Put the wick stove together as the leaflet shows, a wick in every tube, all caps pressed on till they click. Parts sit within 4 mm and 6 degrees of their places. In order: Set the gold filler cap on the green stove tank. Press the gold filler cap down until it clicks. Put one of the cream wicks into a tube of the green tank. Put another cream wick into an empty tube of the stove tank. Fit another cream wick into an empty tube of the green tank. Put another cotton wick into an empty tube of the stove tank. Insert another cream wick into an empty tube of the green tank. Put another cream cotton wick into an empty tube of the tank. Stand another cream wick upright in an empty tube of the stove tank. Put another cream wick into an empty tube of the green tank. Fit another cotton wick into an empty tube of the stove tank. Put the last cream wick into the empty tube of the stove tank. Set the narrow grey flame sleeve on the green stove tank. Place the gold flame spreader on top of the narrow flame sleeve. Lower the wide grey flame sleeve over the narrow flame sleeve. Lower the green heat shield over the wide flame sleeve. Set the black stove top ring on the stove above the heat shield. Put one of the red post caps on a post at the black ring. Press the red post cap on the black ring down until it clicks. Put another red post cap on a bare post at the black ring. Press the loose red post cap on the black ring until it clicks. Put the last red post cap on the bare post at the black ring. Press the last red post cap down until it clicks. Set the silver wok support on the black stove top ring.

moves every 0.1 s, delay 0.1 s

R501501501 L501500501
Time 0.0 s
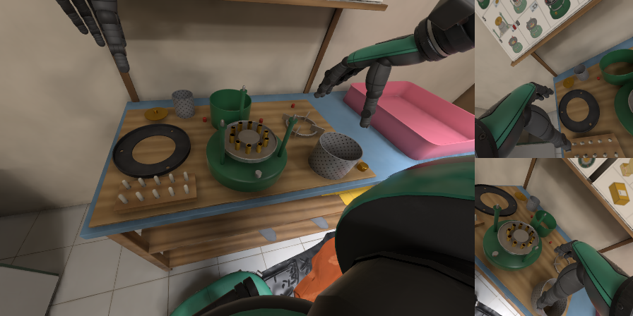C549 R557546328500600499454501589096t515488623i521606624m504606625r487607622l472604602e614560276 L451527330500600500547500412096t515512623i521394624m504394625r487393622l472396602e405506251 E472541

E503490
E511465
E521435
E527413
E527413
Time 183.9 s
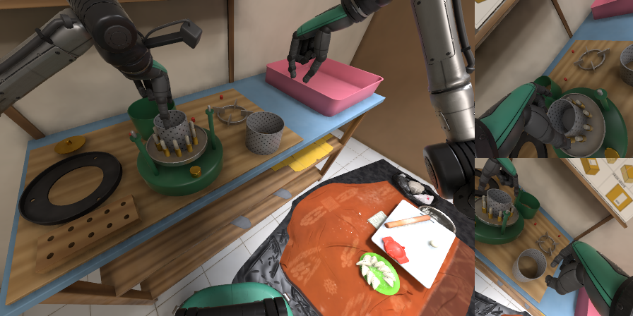C547 R542545355501600499432501573009t515530624i515564626m507544574r490540566l478539559e595552288 L460560343501600498519498402068t515510623i515398624m506457574r490460566l479461559e397544278 E497539

E586457
L501500500 E580460
E555473
hold
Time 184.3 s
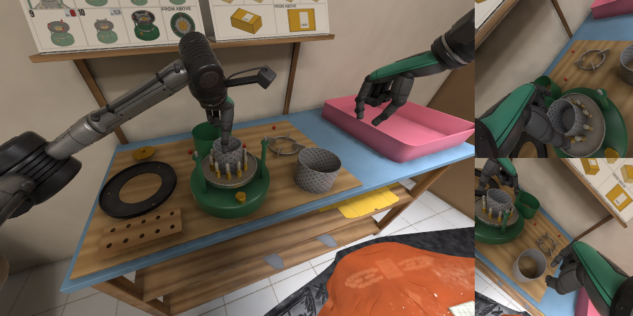C538 R579548334500600499457501590009t515530624i515564626m507544574r490540566l478539559e608555254 L497563347500600498487498401068t515510623i515398624m506457574r490460566l479461559e417547306 E515530

hold
hold
hold
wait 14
L500489501t500491501i500509501
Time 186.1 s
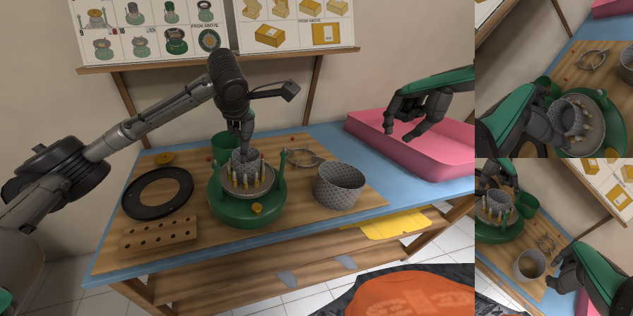C537 R583549330500600499461501592009t515530624i515564626m507544574r490540566l478539559e609556249 L502564347500600498483498401068t515510623i515398624m506457574r490460566l479461559e420547309 E517529

L496478503t500485501i500514501e499487501
L483474511t500486500i500514500
L468480520t499489500i500511500
L456492528t499488500i500512500
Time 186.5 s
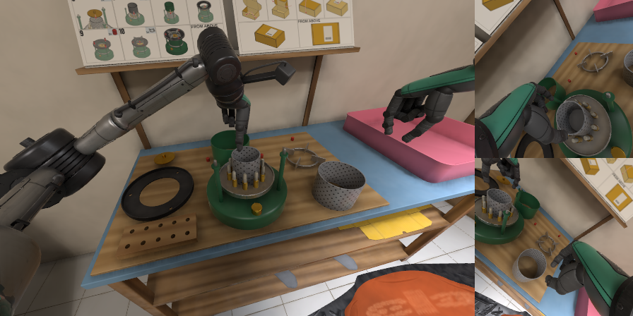C537 R583549331500600499461501592009t515530624i515564626m507544574r490540566l478539559e609556249 L495555351500600498483498401044t515494624i515414625m506457574r490460566l479461559e417543308 E517529

L452504530501500500500t500486500i500513500
L451513531t500488500i500512500
L452517530t500491500i500505500
L453519530t500499500i500504500
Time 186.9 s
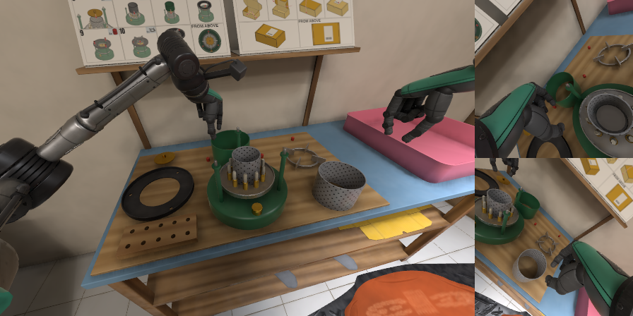C537 R583549330500600499461501592009t515530624i515564626m507544574r490540566l478539559e609556249 L476559363500600499483499401023t515480624i515427625m506457574r490460566l479461559e404545301 E517529

L453521530t500498500e475501481
L453522529i500504499
L454523529t501493499i501508499m500500498r500500498l500499498
L455524529t500499500i500501500m500499500r500500501l500499500
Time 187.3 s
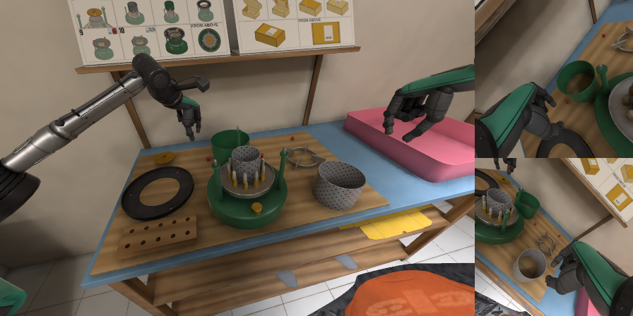C537 R583548330500600499461501592009t515530624i515564626m507544574r490540566l478539559e609556249 L457567374500600499483499401018t515477624i515431625m506457574r490460565l479461559e396546294 E517529

L455524529t500495499i500504500m500500499r499500500
L455525528t499502500i499496500m500500501r500500501l500500501
L454525528t500502500m500500501
L455526528
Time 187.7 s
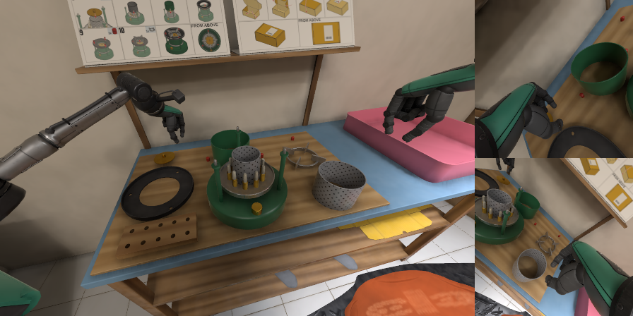C537 R583548330500600499461501592009t515530624i515564626m507544574r490540566l478539559e609556249 L438577386500600499483499401018t515476624i515431625m506457574r490460566l478460559e393547291 E517529

L456527528
L457529528
L458530527e508504506
L462532525
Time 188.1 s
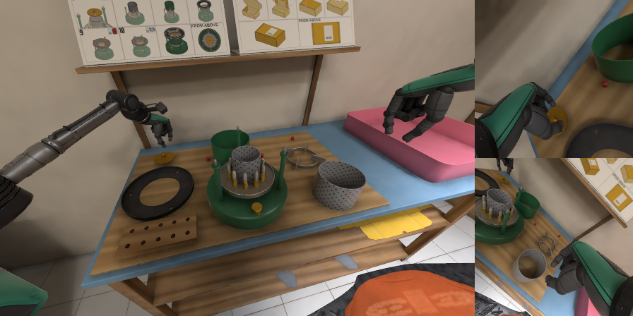C537 R583548330500600499461501592009t515530624i515564626m507544574r490540566l478539559e609556249 L420588396500600498483498401020t515477624i515429625m506456574r490460566l478461559e395550292 E517529

L468533521
L480531514501499500500
L492524507
L500513502
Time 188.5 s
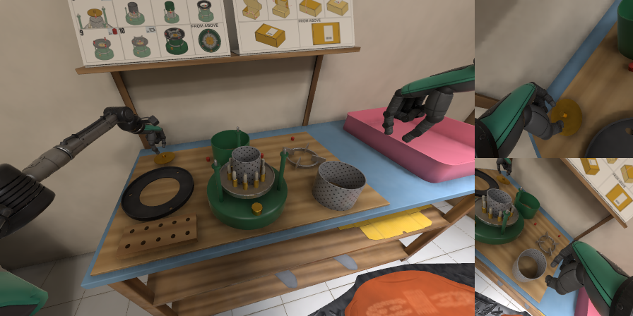C537 R583549330500600499461501592009t515530624i515564626m507544574r490540566l478539559e609556249 L410601402501600499484499401020t515477624i515429625m506456574r490460566l478461559e399553295 E517529

L502505500
L502501500
hold
hold
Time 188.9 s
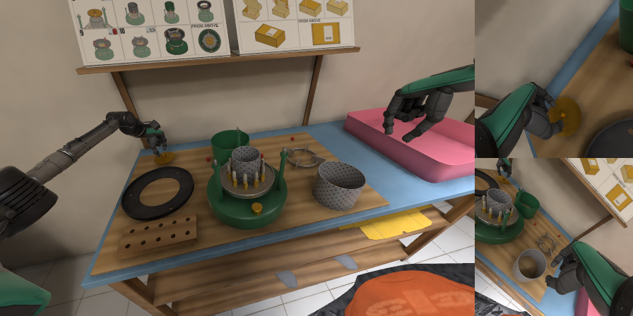C537 R583549330500600499461501592009t515530624i515564626m507544574r490540566l478539559e609556249 L410602403501600500484500401020t515477624i515429625m506456574r490460566l478461559e399554295 E517529

L503508501500501500500t500495500i500503500
L504514501
L504516501
L502510501t500497500i500503500
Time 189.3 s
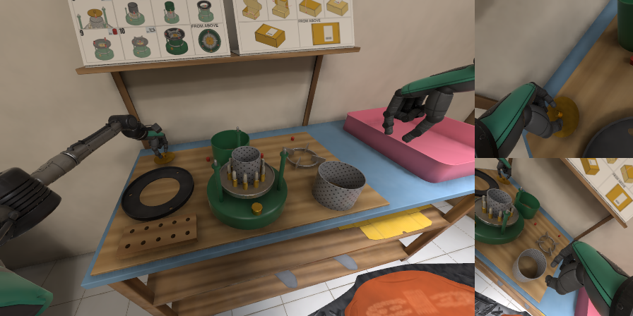C537 R583549330500600499461501592009t515530624i515564626m507544574r490540566l478539559e609556249 L411606403501600500483500401014t515473624i515432625m506456574r490460566l478461559e400555296 E517529

L501505500t500497500i500503500
Li500503500
L501501500t500497500i500503500
Lt500497500i500503500
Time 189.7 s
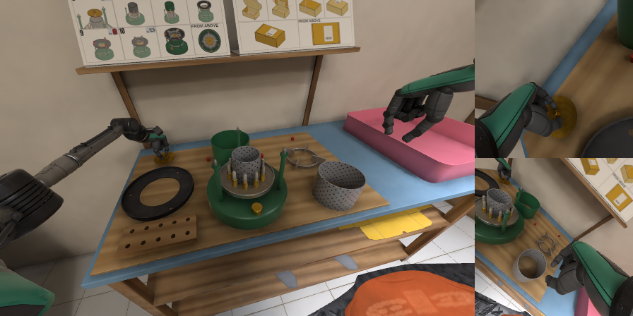C537 R583549330500600499461501592009t515530624i515564626m507544574r490540566l478539559e609556249 L411607403501600500483500401010t515470624i515434625m506456574r490460566l478461559e400556296 E517529

Lt500497500i500504500
Lt500497500
Lt499497500i500504500
L501499500t499497500i500504500
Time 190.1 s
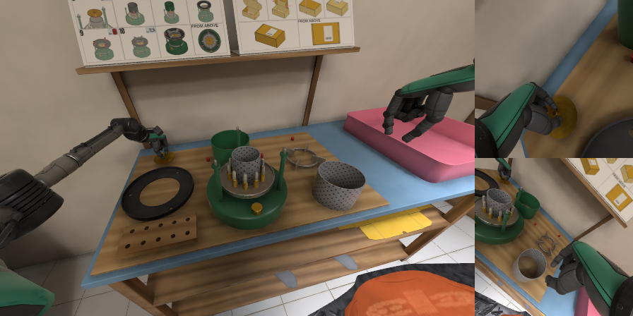C537 R583549330500600499461501592009t515530624i515564626m507544574r490540566l478539559e609556249 L411607403501600500483500401005t515467624i515437625m506456574r490460566l478461559e400556296 E517529

L502491499t500501500i501504500
L506479497t500502500i501505500
L516467491t500497499i500503499
L527461484t501492498i501506498m500500497r500500498l501500498
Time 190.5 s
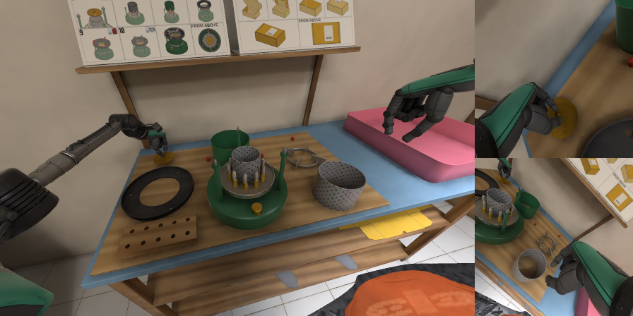C537 R583549330500600499461501592009t515530624i515564626m507544574r490540566l478539559e609556249 L414601401501600500483500401003t515467624i516442625m506456574r490460566l478461559e398553294 E517529

L536461478t501490498i501506498r500500497
L540464475t500499501i500501501m500500501r500500501l500500501
L543468474t499501502i499499502
L545470473t499500501i499501501e494490496
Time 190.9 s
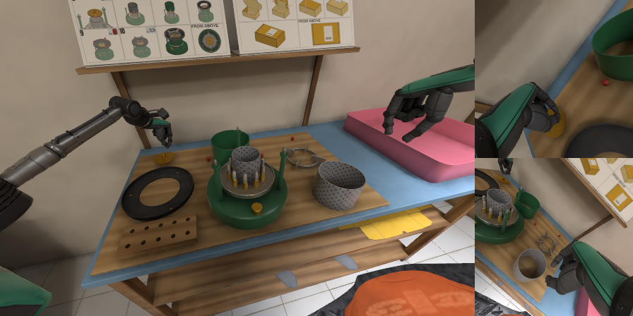C537 R583549330500600499461501592009t515530624i515564626m507544574r490540566l478539559e609556249 L428586392500600500483500401000t515462624i516445625m506456574r490460566l479461559e393550290 E517529

L546472472t500496500i501504500e497491499
L546473472t500498499i500502499e500493502
L547474472t501494498i501506498m500500498r500500498l501500499
L548475472t501491497i502509497m500500497r500500497l501500497
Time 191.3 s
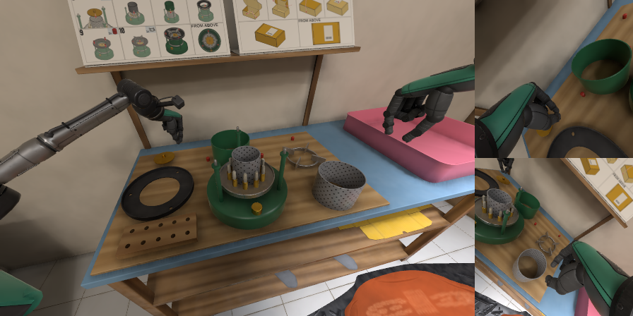C537 R583548330500600499461501592009t515530624i515564626m507544574r490540566l478539559e609556249 L446575381500600500483500401000t515460624i516447625m506456574r490460566l479461560e392547290 E517529

L548476472t501495499i501505499m500500497
L548477472t500496499i500504499m500500497r500500497l500500497
L548478471m500500497r500500497l500500498
L549478471m500500497l500499498
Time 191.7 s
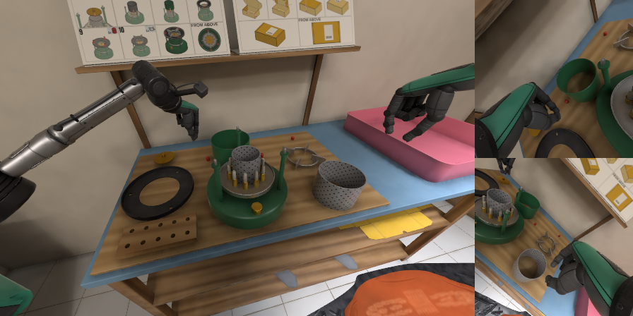C537 R583548330500600499461501592009t515530624i515564626m507544574r490540566l478539559e609556249 L465565369501600500483500401000t515459624i516448626m506456570r491460562l479460556e397546295 E517529

L549480471r499499498e524495519
L550481471e527494520
L550484471t501497499i501504499e528494519
L550487470
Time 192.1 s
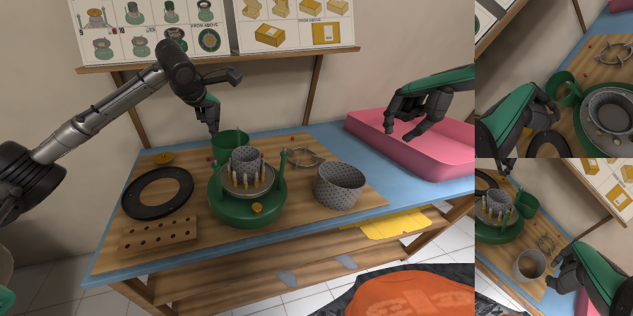C537 R583548330500600499461501592009t515530624i515564626m507544574r490540566l478539559e609556249 L484558357501600500483500401000t515459624i516448626m506456568r490459560l479459555e408545303 E517529

L548494471
L544504474t500496499
L530512483
L516516492
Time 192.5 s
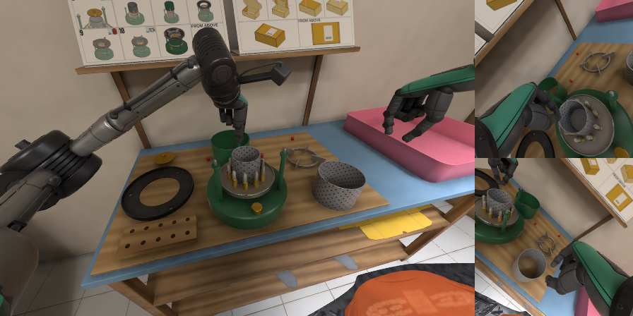C537 R583549330500600499461501592009t515530624i515564626m507544574r490540566l478539559e609556249 L500558347500600500483500401000t515459624i517448626m506456568r490459560l479459555e419545309 E517529

L505513498
hold
L501502500
hold
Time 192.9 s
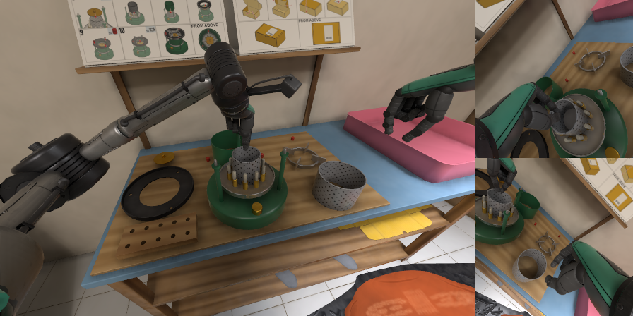C537 R583549330500600499461501592009t515530624i515564626m507544574r490540566l478539559e609556249 L502561346500600500483500401000t515459624i517448626m506456568r490459560l479459555e420546309 E517529

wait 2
L497494503i500503499
L491489507t500502499i500498500m500500501r500500501l500501501
L477493516t500512500i499488501m500500504r500500504l501501503
L464504523t500518500i499483500m500500506r500501505l500501504
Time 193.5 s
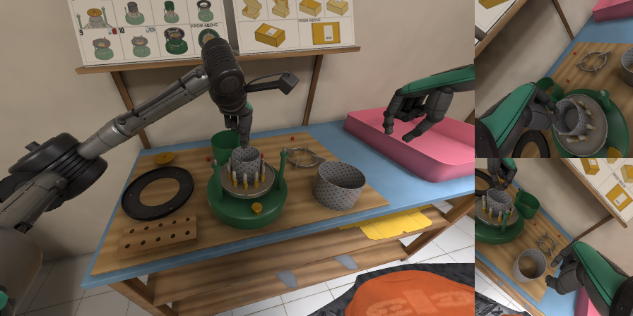C537 R583549330500600499461501592009t515530624i515564626m507544574r490540566l478539559e609556249 L499559348500600500483500401000t515460624i517447626m506456569r490459561l478460555e417546308 E517529

L456513528i498483500r500500504l500501504e465502482
L454516529l500500502e465501480
L455518529r500500501
L455518529
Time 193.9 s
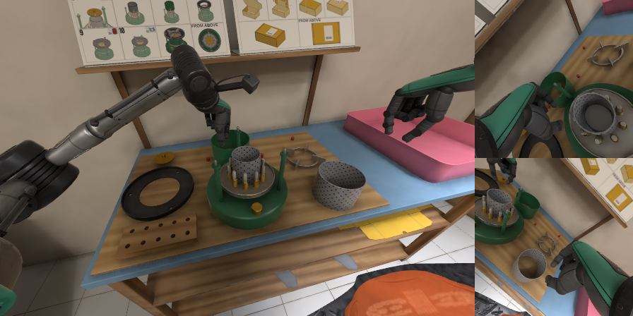C537 R583548330500600499461501592009t515530624i515564626m507544574r490540566l478539559e609556249 L481563359500600499483499401020t515477624i515429626m506456574r490460566l478461560e404547300 E517529

L455518529
L455518529
L455519529
L456519528
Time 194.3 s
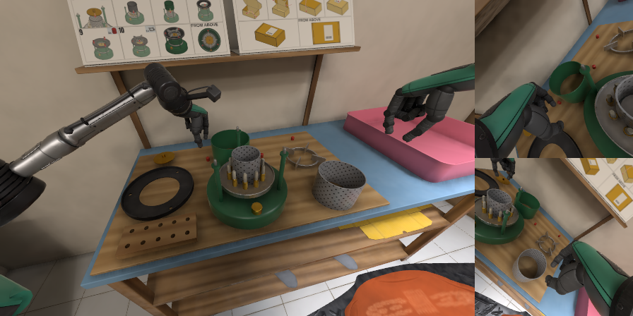C537 R583548330500600499461501592009t515530624i515564626m507544574r490540566l478539559e609556249 L463571370501600499483499401021t515478624i515428626m506456574r490460566l478461560e395548293 E517529

L456520528
L456519528
L456520529e494499494
L456520529t500499500
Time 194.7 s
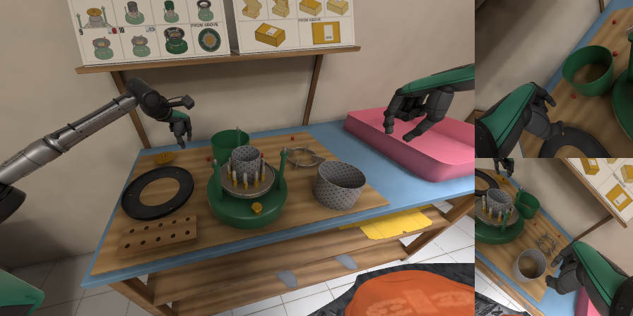C537 R583548330500600499461501592009t515530624i515564626m507544574r490540566l478539559e609556249 L445578381501600499483499401021t515478624i515428626m506456574r490460566l478461560e392548290 E517529

L456521529
L456522528
L457523527
L458524527
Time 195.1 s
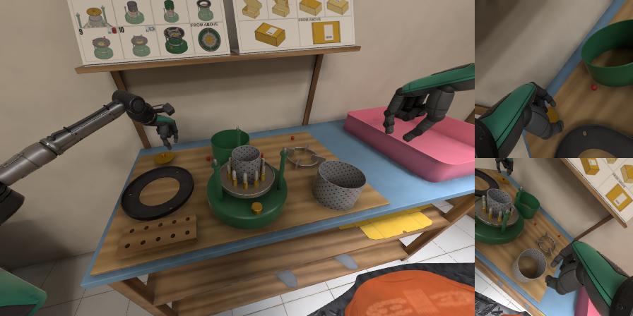C537 R583548330500600499461501592009t515530624i515564626m507544574r490540566l478539559e609556249 L427587393501600499483499401020t515477624i515428626m506456574r490460566l478461560e393549291 E517529

L462526525
L466527522
L479524514
L491520507
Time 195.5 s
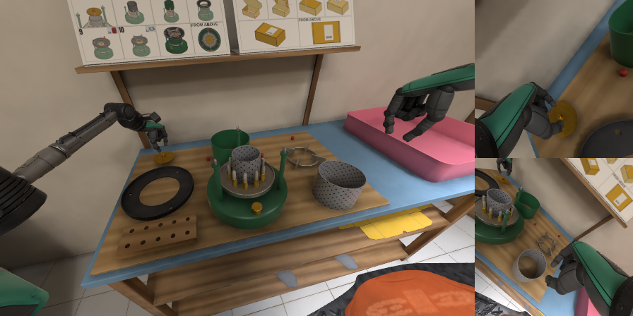C537 R583548330500600499461501592009t515530624i515564626m507544574r490540566l478539559e609556249 L411597402501600499483499401020t515477624i515428626m506456574r490460566l478461560e399553295 E517529

L500512502
hold
L502501500
hold
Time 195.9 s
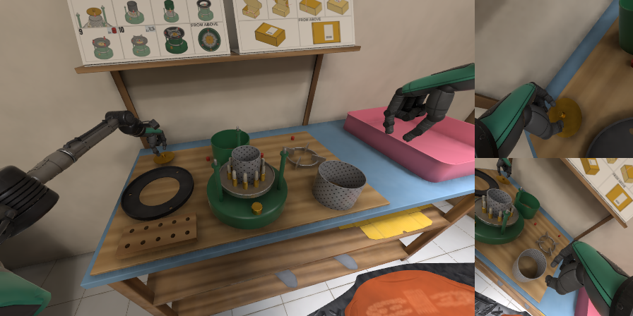C537 R583548330500600499461501592009t515530624i515564626m507544574r490540566l478539559e609556249 L410602403501600500483500401020t515477624i515428626m506456574r490460566l478461560e400554295 E517529

hold
hold
L502507500t500498500i500504500
L503514500i500504499
L503515500t501493499i501508498m500500498r500500498l501500498
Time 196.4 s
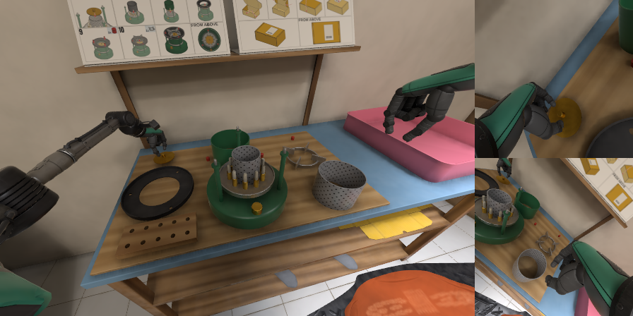C537 R583548330500600499461501592009t515530624i515564626m507544574r490540566l478539559e609556249 L410604403501600500483500401018t515476624i515430626m506456574r490460566l478461560e400555295 E517529

L502509500t500497500i500502500m499500500r500500501l501500500
L501504500i500503500m499500500r501500500
L501502500i499498501m500500501r500500501l500500501
Lt500498500i500502500
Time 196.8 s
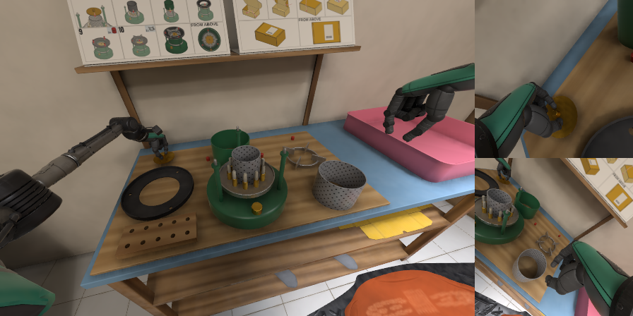C537 R583548330500600499461501592009t515530624i515564626m507544574r490540566l478539559e609556249 L411607402501600500483500401013t515472624i515434625m506456574r490460566l479461559e400556295 E517529

Lt500501500i500499500
Lt500501500
hold
Li499498500
Lt500496500i500503500
L500500500499500501500
Lt500496500
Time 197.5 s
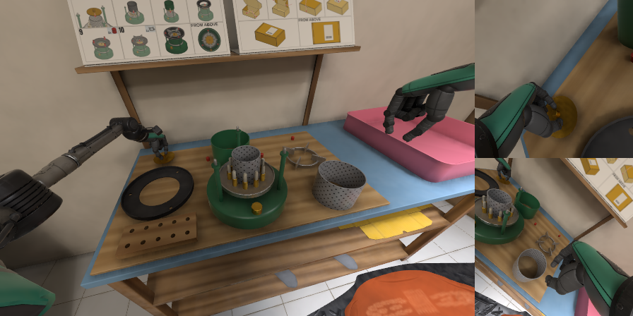C537 R583548330500600499461501592009t515530624i515564626m507544574r490540566l478539559e609556249 L411607402500600499483500401010t515470624i515435625m506456574r490460566l479461560e400555295 E517529

Lt500496500i500504500
Li500504500
Lt499496500i500505500
Lt500496500i501505500
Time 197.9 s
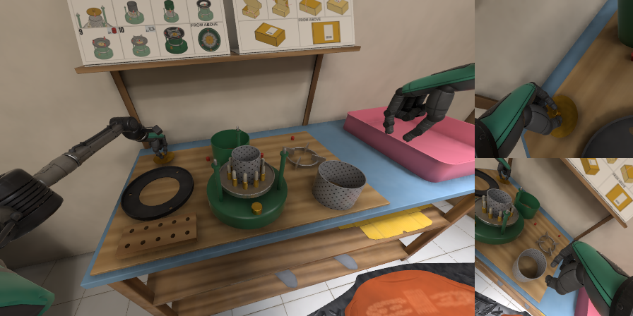C537 R583548330500600499461501592009t515530624i515564626m507544574r490540566l478539559e609556249 L410607402500600499483499401004t515466624i515439626m506456574r490460566l479461560e400555296 E517529

Lt500496500i500501500
Lt500498499i500503499
Lt500495498i501508497m500500498r500500498l500500498
Lt501493497i502510497m500500497r500500497
Lm500500497l501500497
L502495500m500500497r500500497
L504485499t500492498m500500497r500500497l501499498
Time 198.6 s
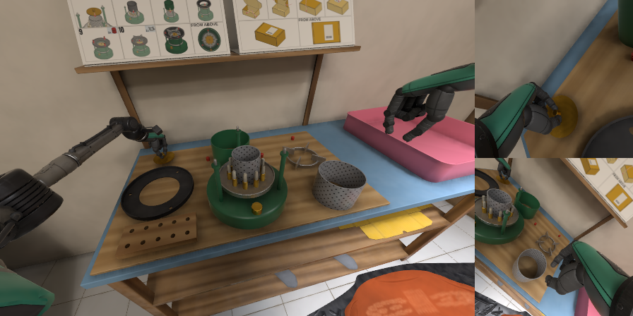C537 R583548330500600499461501592009t515530624i515564626m507544574r490540566l478539559e609556249 L410607402500600499483499401002t515465624i516441625m506456571r490460563l479461557e400555296 E517529

L511472495m500500497l501500498e491488495
L522462488m500500497r500500497l500500498
L533459481
L539462476t502492498m500500497r500499497l500500498
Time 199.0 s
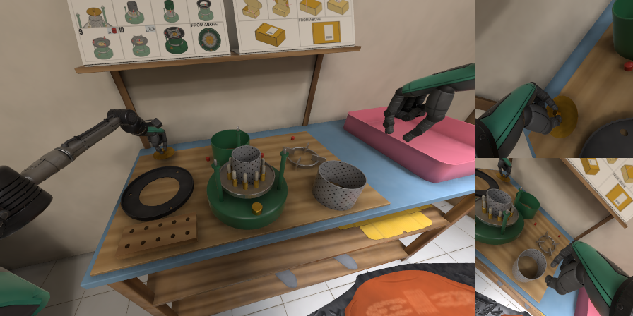C537 R583548330500600499461501592009t515530624i515564626m507544574r490540566l478539559e609556249 L416596399500600499483499401002t515465624i516441625m506456568r490460560l479460554e396551293 E517529

L543465475
L545469474m500500497r500499498l500499498
L546470473
L547472472
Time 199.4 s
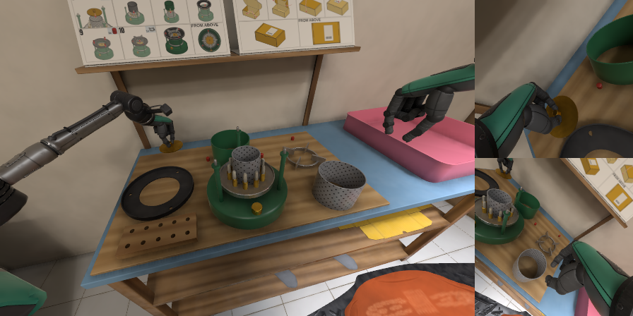C537 R583548330500600499461501592009t515530624i515564626m507544574r490540566l478539559e609556249 L432583389500600499483499401002t515465624i516441625m507456564r490459557l479460552e392548290 E517529

L547473472m500499499r500499499l500499499
L548474472e505495506
L548475473e508495509
L549476473r499499499e512496512
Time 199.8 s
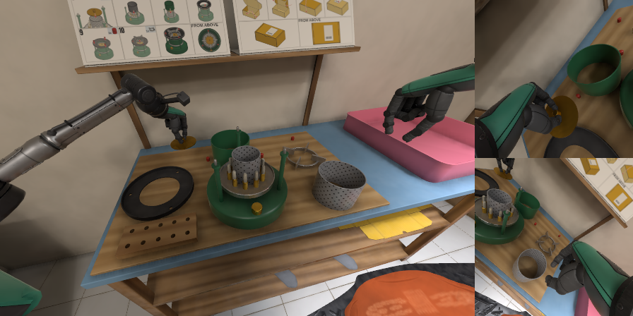C537 R583548330500600499461501592009t515530624i515564626m507544574r490540566l478539559e609556249 L450572378500600500484500401003t515465624i516441625m507455563r490458556l478459551e394546292 E517529

L549478472
L549477472
L549479471
L549480471
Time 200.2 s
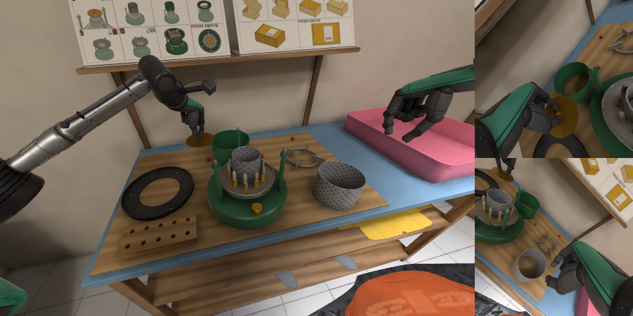C537 R583549330500600499461501592009t515530624i515564626m507544574r490540566l478539559e609556249 L470563367500600499483499401003t515465624i516441625m507455563r490458556l478458551e401546299 E517529

L550482471
L550485471e530494519
L550490471e532494518
L548498472e531497515
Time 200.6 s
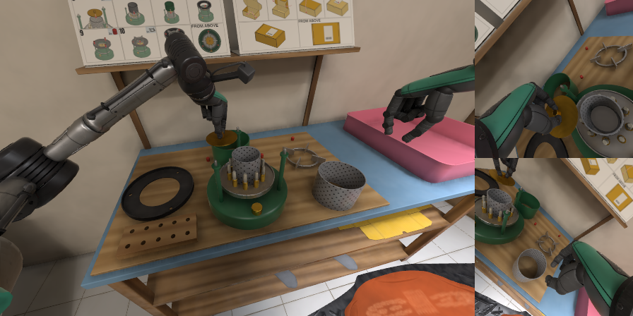C537 R583549330500600499461501592009t515530624i515564626m507544574r490540566l478539559e609556249 L489556355500600499483499401003t515465624i516441625m507455563r490458556l478458551e414544306 E517529

L538507478
L523515487
L509516495
L503510499
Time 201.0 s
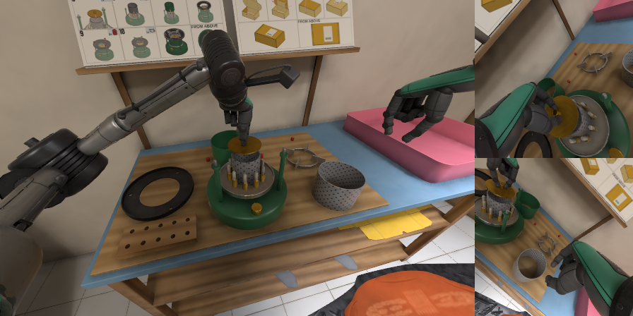C537 R583549331500600499461501592009t515530624i515564626m507544574r490540566l478539559e609556249 L502560347499600499483499401003t515465624i516441625m507455563r490458556l478458551e420546309 E517529

L501503501
hold
hold
hold
hold
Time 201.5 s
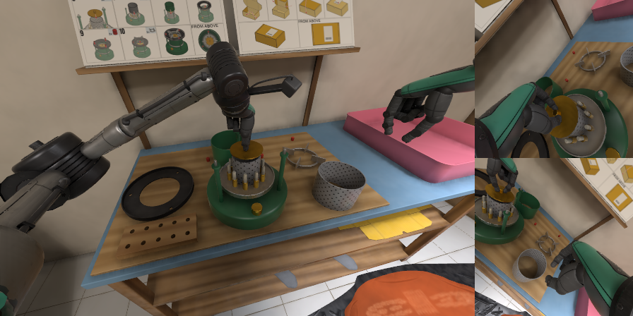C537 R583549330500600499461501592009t515530624i515564626m507544574r490540566l478539559e609556249 L502561347500600499483499401003t515465624i516441625m507455563r490458556l478458551e420546309 E517529

L500501500
L500503500
L501506500t502492498i500507498r500499500
L501508500
L501508500
